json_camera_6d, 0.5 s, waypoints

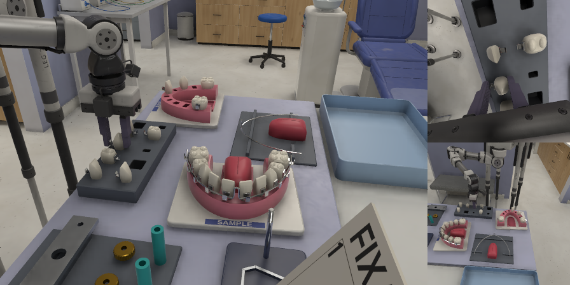R -210 -4 746, -1 87 50, 99 9 -14, 33. Base. Camera 414, 1 -87 -49
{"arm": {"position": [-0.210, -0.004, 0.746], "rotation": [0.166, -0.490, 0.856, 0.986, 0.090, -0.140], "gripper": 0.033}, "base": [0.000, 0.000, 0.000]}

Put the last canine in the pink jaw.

{"arm": {"position": [-0.209, -0.040, 0.726], "rotation": [0.101, -0.496, 0.863, 0.995, 0.058, -0.083], "gripper": 0.026}, "base": [0.000, 0.000, 0.000]}
